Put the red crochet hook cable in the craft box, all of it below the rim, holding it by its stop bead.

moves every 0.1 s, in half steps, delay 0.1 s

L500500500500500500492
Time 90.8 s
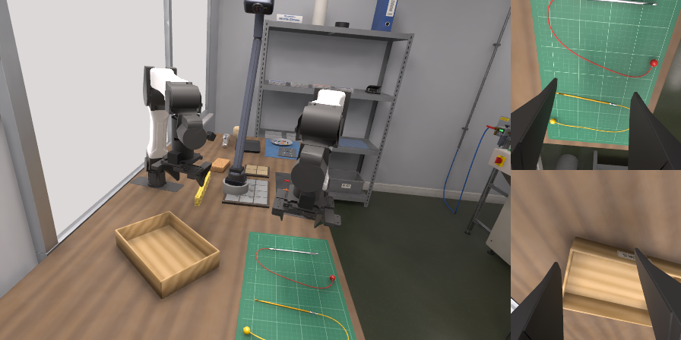C523 R461592438500600502597501477075 L533592392500600501597501476075

L504504499
L514508498500500500483
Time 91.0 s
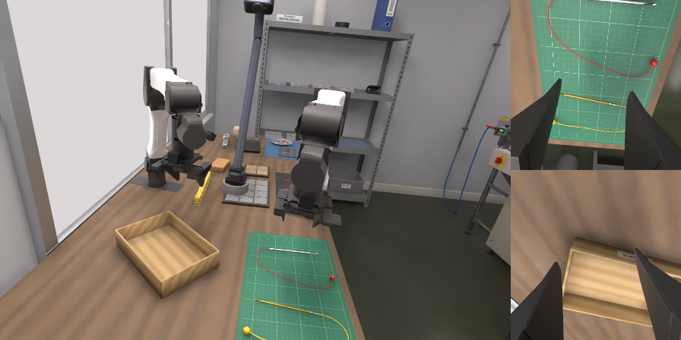C523 R461592438500600502597501477075 L534592392500600501597501476067

L533520493500498500500
L563534486500496500486
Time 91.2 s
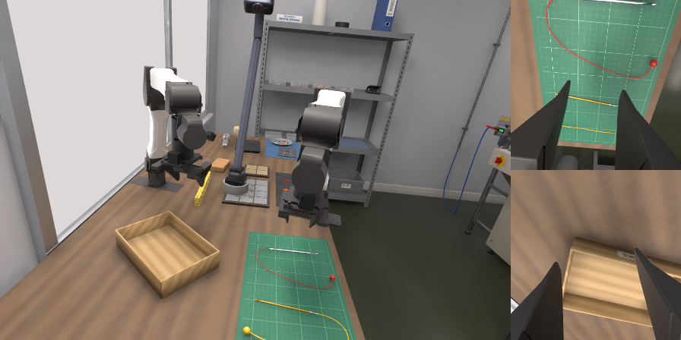C523 R461592438500600502597501477075 L535593392500600501597500476050

L584552481498494500500
L598568481498494500500
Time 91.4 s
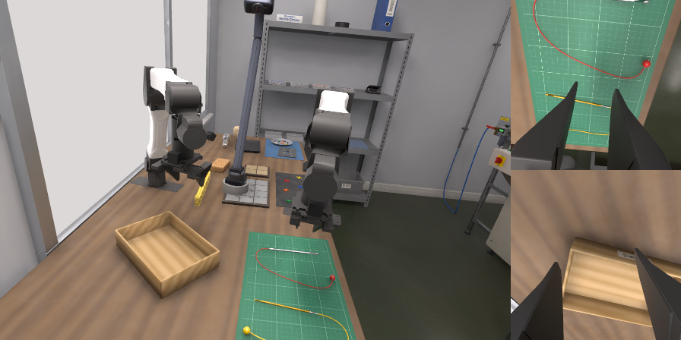C523 R461592438500600502597501477075 L540596391500600501597500477036

L594580481
L585584485498496500500
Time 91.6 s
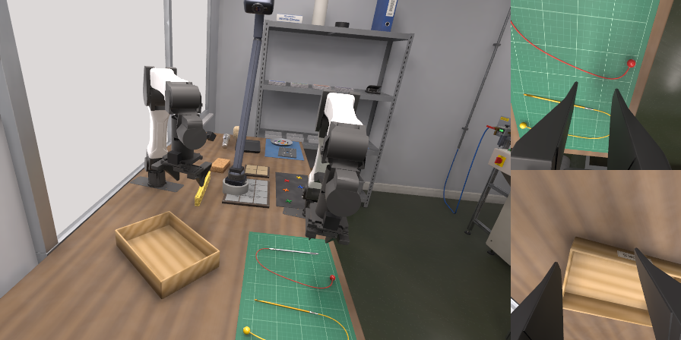C523 R461592438500600502597501477075 L549602389500600501598500479036

L565574488
L545556493
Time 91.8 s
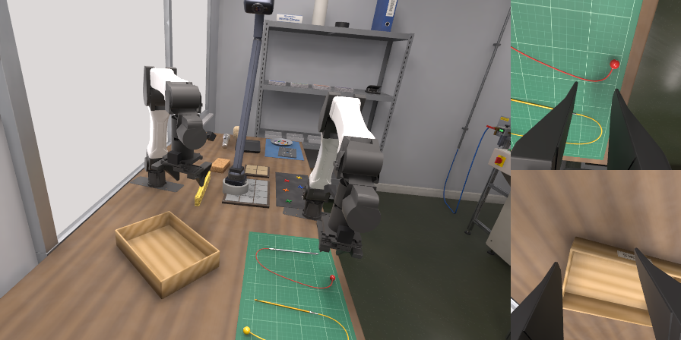C523 R461592438500600502597501477075 L555609387500600499598500480036

L526534496502498500500
L512518500
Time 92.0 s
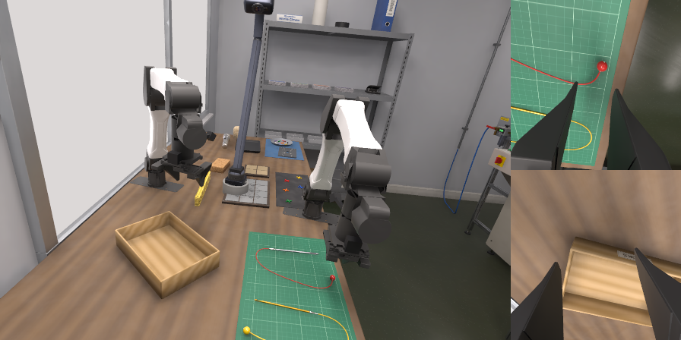C523 R461592438500600502597501477075 L559613386500600499598500480036

hold
hold
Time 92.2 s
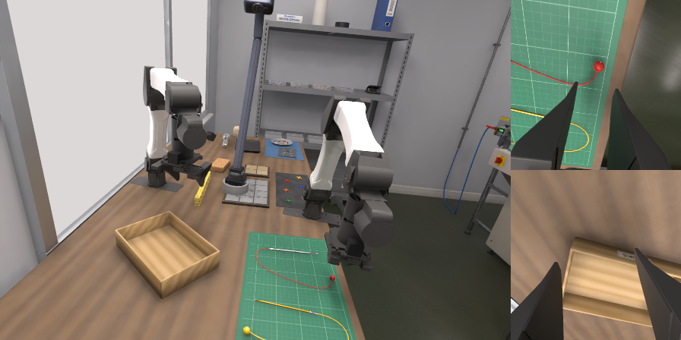C523 R461592438500600502597501477075 L560614386500600499598500481036

L502508502
L503516504
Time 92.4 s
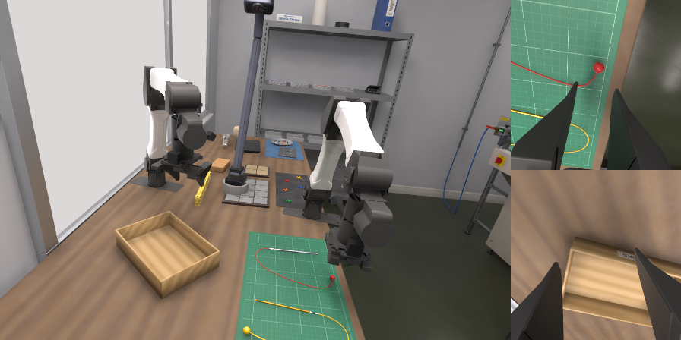C523 R461592438500600502597501477075 L560614386500600499598500481036

L505526503
L507540505
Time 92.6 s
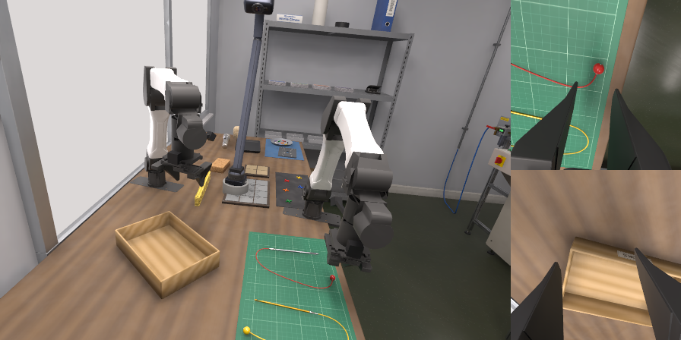C523 R461592438500600502597501477075 L560615387500600500598500481036

L507550505
L505554505
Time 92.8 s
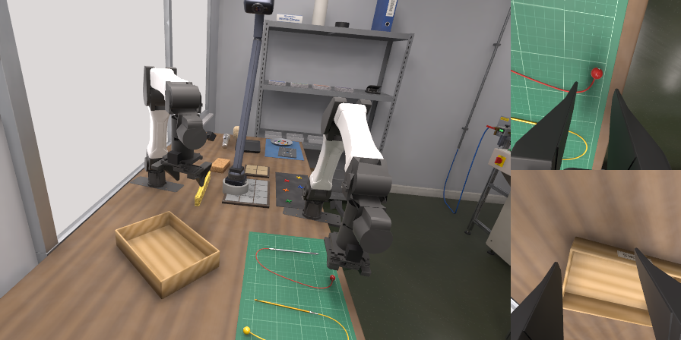C523 R461592438500600502597501477075 L560619387500600500598500481036

L503550504
L503540504
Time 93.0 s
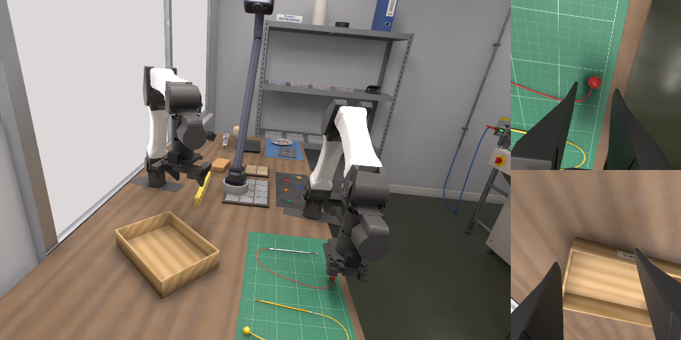C523 R461592438500600502597501477075 L561623387500600500598500481036

L502530502
L502520502
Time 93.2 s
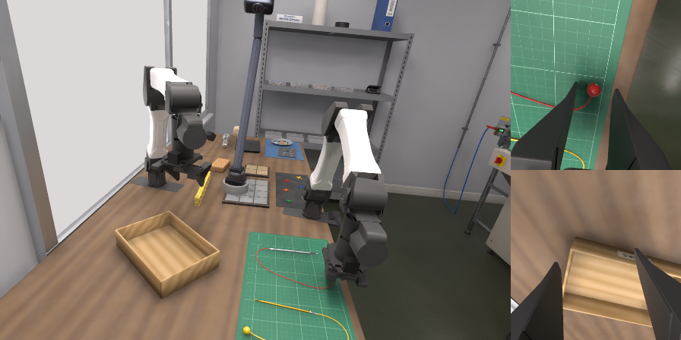C523 R461592438500600502597501477075 L561626387500600500598500481036

hold
hold
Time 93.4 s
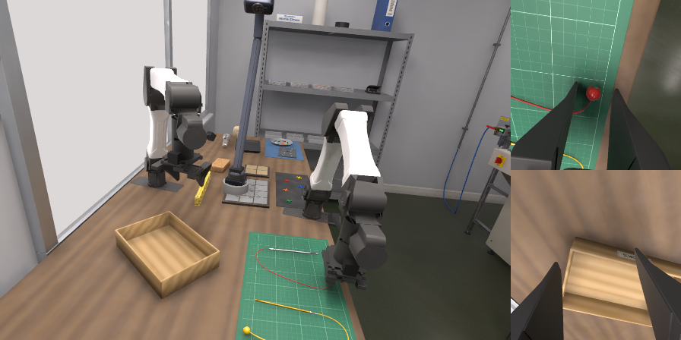C523 R461592438500600502597501477075 L561627387500600499598500481036

hold
L503504504502500500474
hold
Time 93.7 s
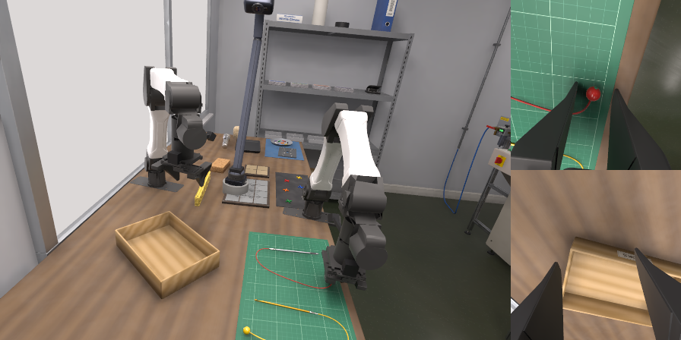C523 R461592438500600502597501477075 L561627387500600499598500481036

hold
hold
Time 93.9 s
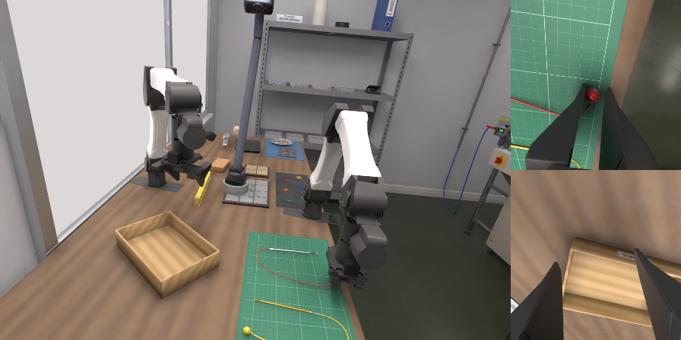C523 R461592438500600502597501477075 L561627387501600499598499481013

L496506503503500504496
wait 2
R486500504498500500500 L494498503500500502500
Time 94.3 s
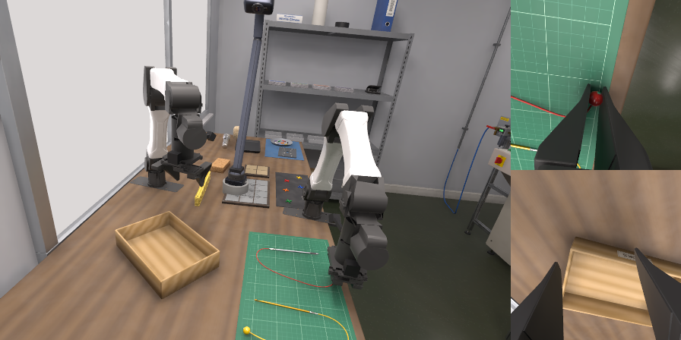C523 R461592438500600502597501477075 L561627387501600500598499481012

R469500509496500501500 L494488503498500502500
R442500517490500502500 L494462503492502501500
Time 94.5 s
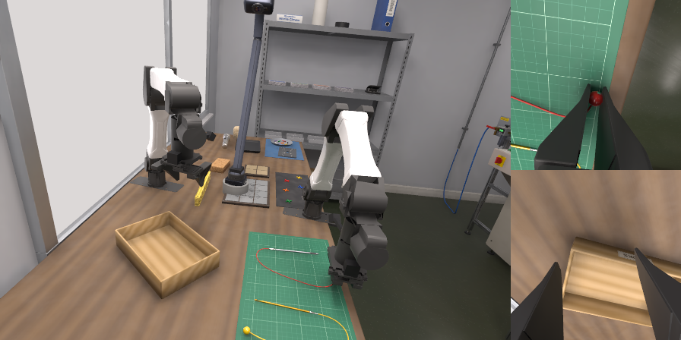C523 R460592438499600502597501477075 L561627387501600500598499481012

R418500521486500502500 L491434505486506502500
R399500526482500503500 L481406509476518502500
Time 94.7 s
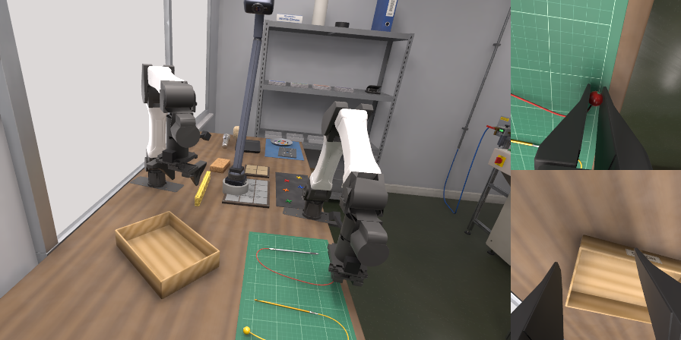C523 R455593439499600499597501477075 L561624387501600498598499480012

R389498529482500503500 L472388515467532499500
R390498531482500503500 L460380518463544498500
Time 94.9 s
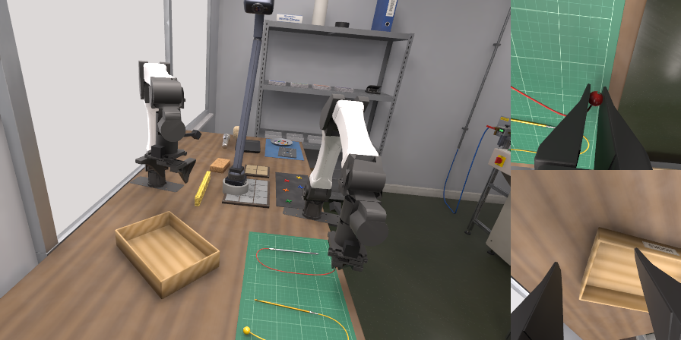C523 R446592441498600494597500476075 L559616388500599490597497475012

R397500528484500504500 L451376522461550494500
R415502523486500504500 L448376528458552492500
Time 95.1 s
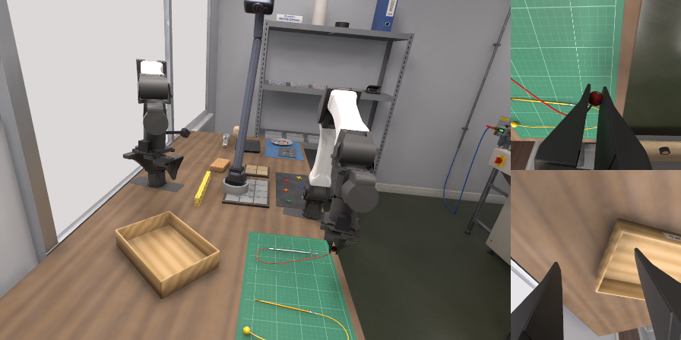C523 R437592444497599489597500476075 L556605389499598478593493463012

R436502518490500502500 L447376535456552491500
R463500512494500501500 L453376538456550489500
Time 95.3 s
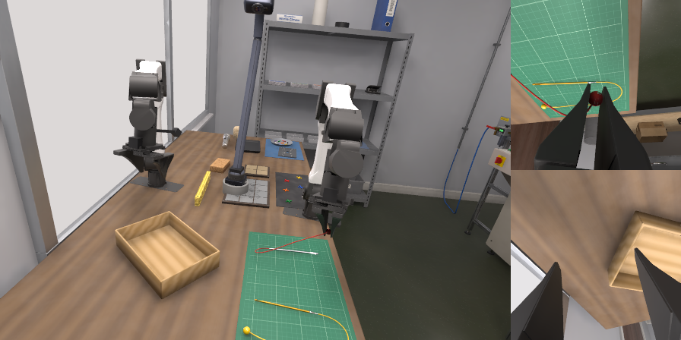C523 R430592446496599485597500476075 L551594390497594466586485451012

R481500507 L461376538455548487500
L472370539453544485500
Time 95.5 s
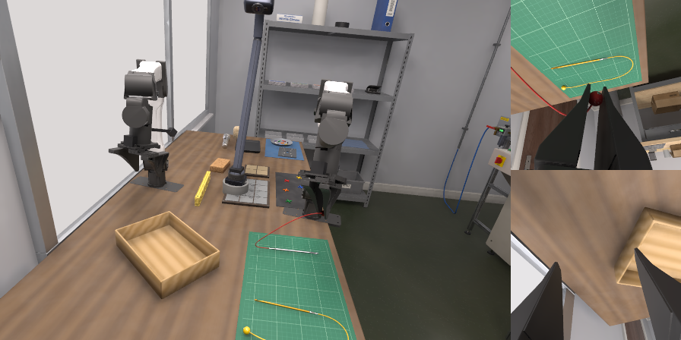C523 R427592447496599484597500476075 L547584393493589454577475441012

L480364538451542485500
L488358540449538484500
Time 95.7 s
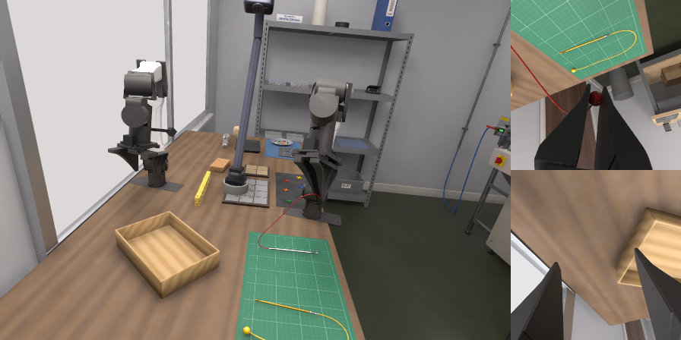C523 R426592447496599484597500476075 L544573396491582444568464436012

L492358540449536484500
L495360535449532482500
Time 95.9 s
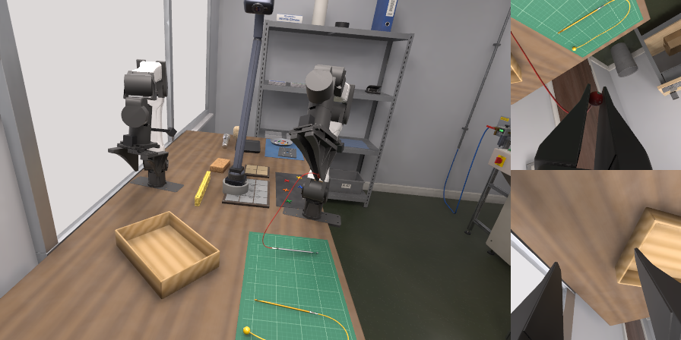C523 R427592447496599484597500476075 L543561399487573433559451435012

L496362529448528480500
L495362521448524480500
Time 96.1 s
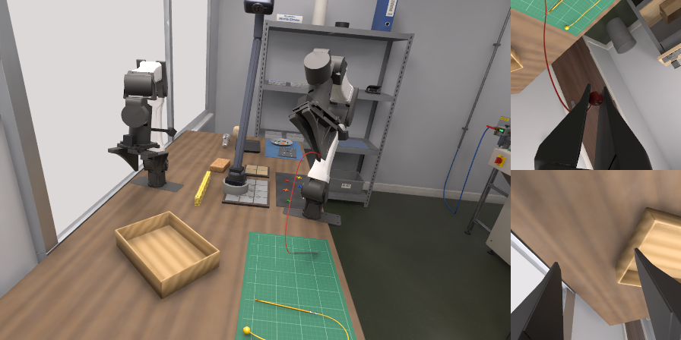C523 R427592447496599484597500476075 L542550402484563424550439438012

L494362515450520477500
L489366510450520477500
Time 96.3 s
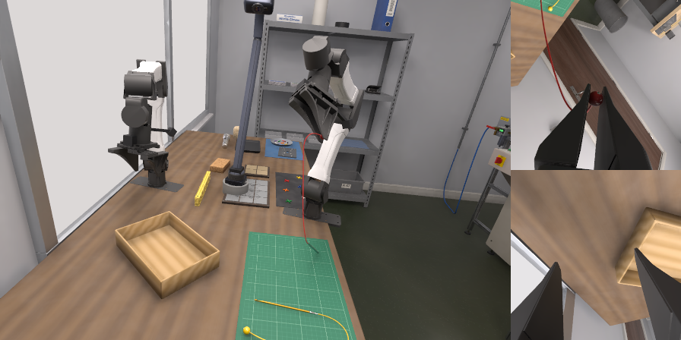C523 R427592447496599484597500476075 L542539404482553417541427445012

L481370507452520477500
L462382504454526479500
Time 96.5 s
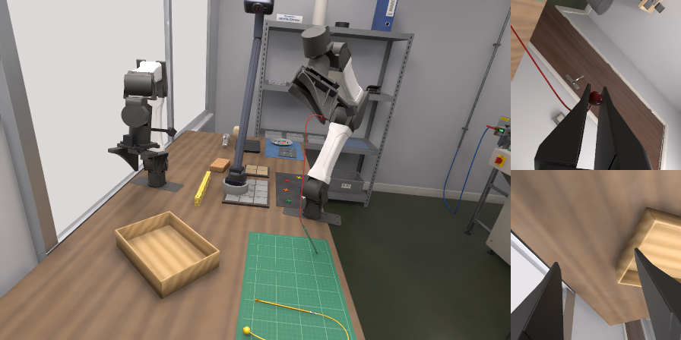C523 R427592447496599484597500476075 L541528404480542411533418454012

L441394499458530480500
L422408494463534482500
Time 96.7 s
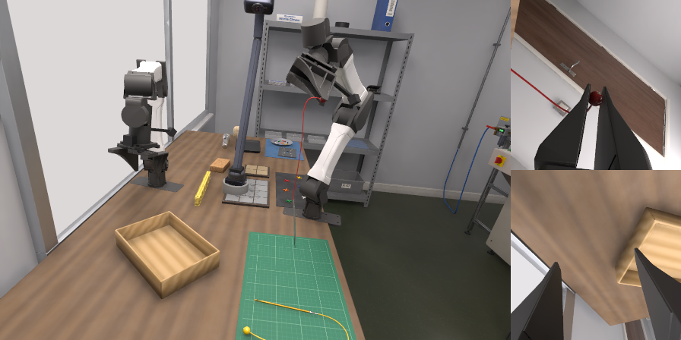C523 R427592447496599484597500476075 L537518404476532408524410463012

L413418489467534485500
L398436482474532490500
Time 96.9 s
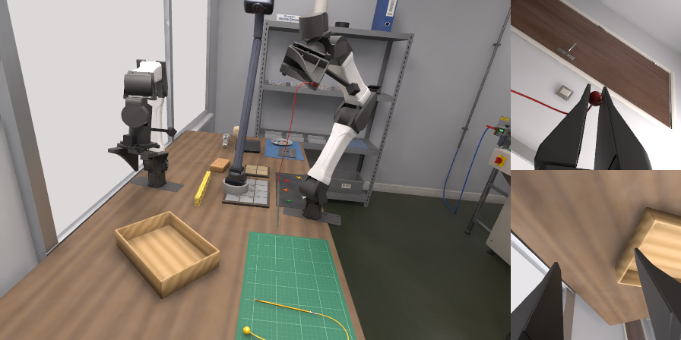C523 R427592447496599484597500476075 L530511404467524408515406470012

L383456474483530495500
L372472469490528500500
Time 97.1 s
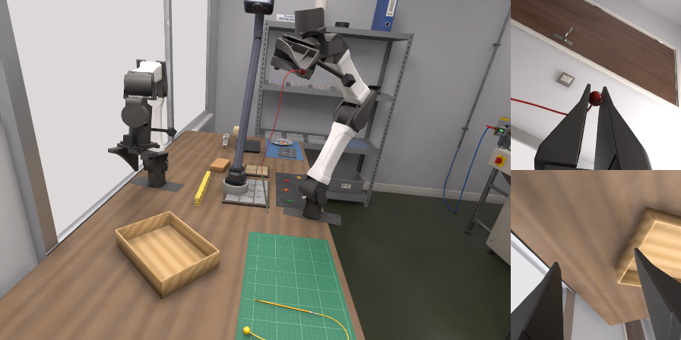C523 R426592447496599484597500476075 L522506402460518410510403476012

L367480468494526501500
L367482466494522503500
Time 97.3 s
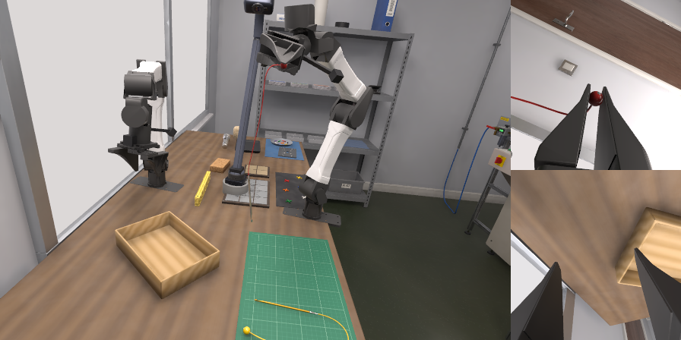C523 R427592447496599484597500476075 L511504399453516414507403478012

L369484464495520505500
L379488462493516505500
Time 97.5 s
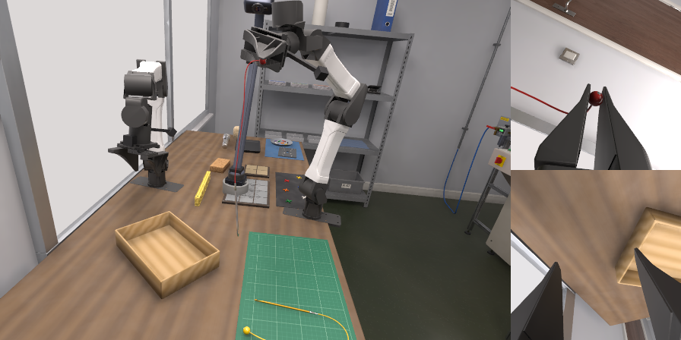C523 R427592447496599484597500476075 L500502397447515416506403479012

L389492463489514508500
L403494462485510510500
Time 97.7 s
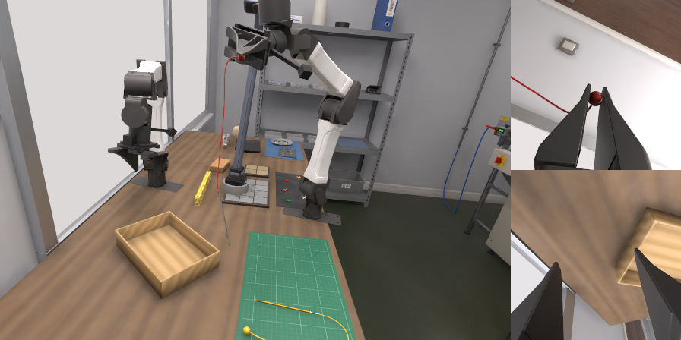C523 R427592447496599484597500476075 L490502393443512419507402480012

L413494461484506513500
L417496462482504515500
